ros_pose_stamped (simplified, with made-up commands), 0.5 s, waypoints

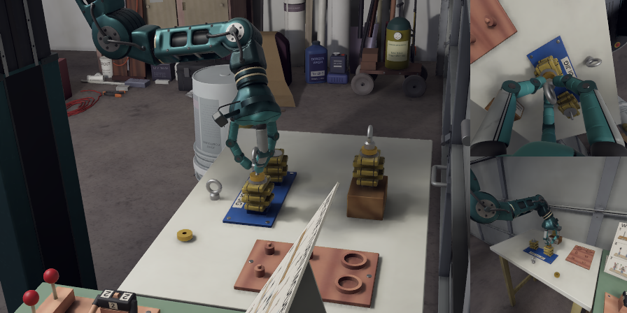R 524 16 113, 0 0 -100, -70 71 0, 15, tips 0 -14 152, 15 8 152, -14 8 152. Base. Camera 1071 -977 647, -47 78 -42, 87 49 -5
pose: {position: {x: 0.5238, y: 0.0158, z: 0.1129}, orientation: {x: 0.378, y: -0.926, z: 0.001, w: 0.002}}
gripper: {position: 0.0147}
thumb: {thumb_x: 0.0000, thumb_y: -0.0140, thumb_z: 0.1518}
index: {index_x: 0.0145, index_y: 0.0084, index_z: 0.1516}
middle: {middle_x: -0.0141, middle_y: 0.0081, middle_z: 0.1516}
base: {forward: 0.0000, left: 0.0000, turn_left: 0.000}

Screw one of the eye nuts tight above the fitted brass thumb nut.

pose: {position: {x: 0.5237, y: 0.0155, z: 0.1053}, orientation: {x: 0.378, y: -0.926, z: 0.001, w: 0.003}}
gripper: {position: 0.0004}
thumb: {thumb_x: 0.0000, thumb_y: -0.0072, thumb_z: 0.1488}
index: {index_x: 0.0042, index_y: 0.0042, index_z: 0.1473}
middle: {middle_x: -0.0032, middle_y: 0.0032, middle_z: 0.1467}
base: {forward: 0.0001, left: 0.0000, turn_left: 0.000}
